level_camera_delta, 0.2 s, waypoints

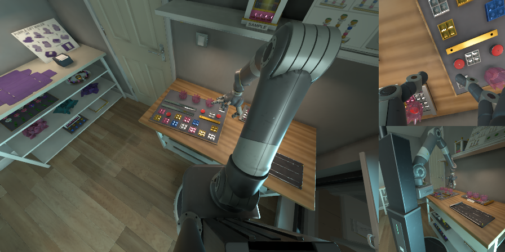R 272 689 542, 0 100 0, -68 0 73, 58, tips 0 -42 176, 30 125 157, 0 39 178, -30 125 157. Camera 824, 0 85 53, 100 0 0

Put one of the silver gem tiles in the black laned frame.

R498518538500539500501t500500500i500500501m500500500r500500501
